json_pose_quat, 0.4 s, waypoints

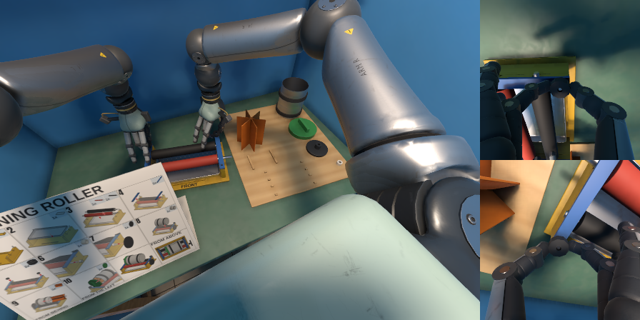R 605 -171 921, -3 3 -100, -32 94 4, 22, tips 0 -22 145, 23 81 144, 0 17 146, -23 82 144. L 672 79 920, -6 3 -100, 92 -38 -6, 21, tips 0 20 145, 23 -82 143, 0 -18 146, -23 -86 142. Base. Head -27 54. Camera 123 -34 1414, 52 -27 -81, -45 -89 0
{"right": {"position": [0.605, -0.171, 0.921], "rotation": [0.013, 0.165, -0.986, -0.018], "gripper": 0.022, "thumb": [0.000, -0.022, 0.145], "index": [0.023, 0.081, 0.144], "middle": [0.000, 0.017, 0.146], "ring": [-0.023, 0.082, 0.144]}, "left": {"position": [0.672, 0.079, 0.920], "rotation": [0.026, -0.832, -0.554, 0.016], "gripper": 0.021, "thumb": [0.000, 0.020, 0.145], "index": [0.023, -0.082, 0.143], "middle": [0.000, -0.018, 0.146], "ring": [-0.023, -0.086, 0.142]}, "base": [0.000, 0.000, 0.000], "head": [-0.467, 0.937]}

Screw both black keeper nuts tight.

{"right": {"position": [0.606, -0.173, 0.921], "rotation": [0.006, -0.210, -0.978, -0.021], "gripper": 0.007, "thumb": [0.000, -0.010, 0.141], "middle": [0.000, -0.001, 0.139], "ring": [-0.023, 0.080, 0.145]}, "left": {"position": [0.671, 0.079, 0.920], "rotation": [0.031, -0.978, -0.208, 0.006], "gripper": 0.006, "thumb": [0.000, 0.009, 0.140], "index": [0.023, -0.079, 0.144], "middle": [0.000, 0.000, 0.139], "ring": [-0.023, -0.089, 0.140]}}
